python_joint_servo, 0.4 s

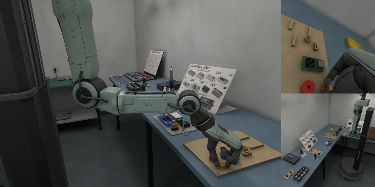R joints 26 -3 95 0 -54 0, 519 -194 830, 0 0 -100, 90 -44 0, 5, tips 19 38 148, 21 72 150, 8 52 80, -14 49 72. Torso joints 783. Base. Camera 121 -662 1255, 22 93 -27, 97 -25 -5
arm.servo_j([0.456, -0.056, 1.650, 0.001, -0.950, -0.002])
arm.gripper.move(0.005)
arm.move_thumb(0.019, 0.038, 0.148)
arm.move_index(0.021, 0.072, 0.150)
arm.move_middle(0.008, 0.052, 0.080)
arm.move_ring(-0.014, 0.049, 0.072)
torso.move(0.783)
base.move(0.000, 0.000, 0.000)

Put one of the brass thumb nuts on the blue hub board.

arm.servo_j([0.410, -0.080, 1.775, -0.041, -1.050, 0.067])
arm.gripper.move(0.000)
arm.move_thumb(0.021, 0.051, 0.145)
arm.move_index(0.023, 0.060, 0.146)
arm.move_middle(0.008, 0.053, 0.076)
arm.move_ring(-0.014, 0.050, 0.068)
